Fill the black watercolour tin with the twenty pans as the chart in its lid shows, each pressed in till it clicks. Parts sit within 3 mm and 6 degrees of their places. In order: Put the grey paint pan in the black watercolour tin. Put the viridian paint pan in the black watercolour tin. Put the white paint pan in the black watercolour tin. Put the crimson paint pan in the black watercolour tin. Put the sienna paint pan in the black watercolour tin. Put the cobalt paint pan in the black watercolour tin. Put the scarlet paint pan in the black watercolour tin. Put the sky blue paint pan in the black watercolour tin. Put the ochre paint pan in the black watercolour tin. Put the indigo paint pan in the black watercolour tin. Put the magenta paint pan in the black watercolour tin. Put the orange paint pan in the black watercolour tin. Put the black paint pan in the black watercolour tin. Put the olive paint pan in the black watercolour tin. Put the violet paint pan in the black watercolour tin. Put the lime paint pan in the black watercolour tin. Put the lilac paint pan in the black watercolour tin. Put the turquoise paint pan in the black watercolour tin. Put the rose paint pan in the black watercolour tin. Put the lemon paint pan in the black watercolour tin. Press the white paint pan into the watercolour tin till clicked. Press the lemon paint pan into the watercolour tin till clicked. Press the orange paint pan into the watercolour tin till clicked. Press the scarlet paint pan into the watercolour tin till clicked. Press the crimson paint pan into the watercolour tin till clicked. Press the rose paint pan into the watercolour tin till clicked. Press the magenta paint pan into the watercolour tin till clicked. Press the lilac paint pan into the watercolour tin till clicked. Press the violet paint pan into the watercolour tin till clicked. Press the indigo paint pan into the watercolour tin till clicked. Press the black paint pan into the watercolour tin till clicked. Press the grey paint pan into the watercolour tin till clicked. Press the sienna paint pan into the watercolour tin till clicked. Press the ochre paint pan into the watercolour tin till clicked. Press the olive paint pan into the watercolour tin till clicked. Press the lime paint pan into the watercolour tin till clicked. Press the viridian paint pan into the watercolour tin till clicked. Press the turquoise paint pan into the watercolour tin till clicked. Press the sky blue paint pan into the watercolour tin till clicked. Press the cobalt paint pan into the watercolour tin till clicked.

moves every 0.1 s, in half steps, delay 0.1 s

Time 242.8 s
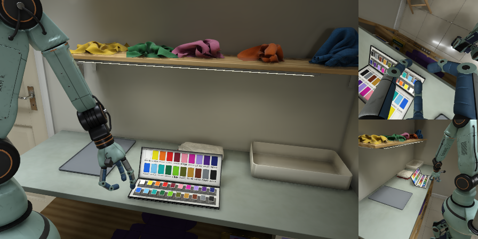C521 R456633437539591488413541527057t500464655i532518638m468518638e399499422

Ri521512499m480512499
Rt500490496
hold
Ri501501500m498501500
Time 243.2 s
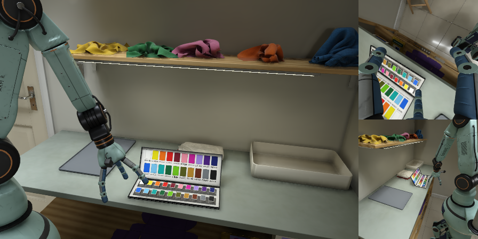C521 R456633437539591488413541527142t500419647i570540647m431540647e399499422

hold
hold
hold
hold
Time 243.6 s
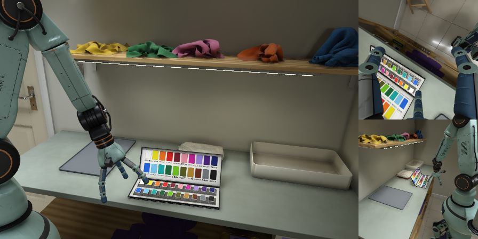C521 R456633437539591488413541527142t500418647i571541647m429541647e399499422

hold
hold
hold
